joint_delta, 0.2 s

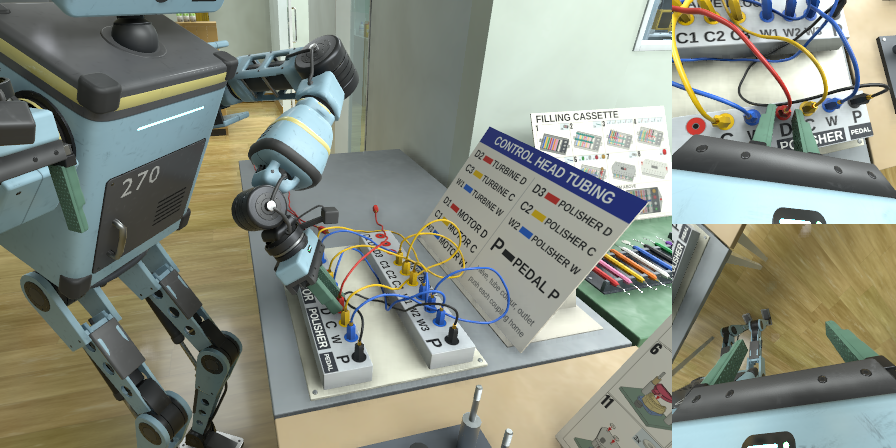R joints 163 85 -99 130 -61 114 -128, 299 -381 311, 0 0 -100, 0 -100 0, 110. L joints 130 -8 -123 99 67 -74 129, 489 -43 59, 57 15 -81, 26 -97 0, 24. Torso joints 408. Base. Camera 707 -600 525, -32 82 -47, 93 37 1

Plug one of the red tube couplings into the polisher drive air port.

L500499500500500499501505 B500500500
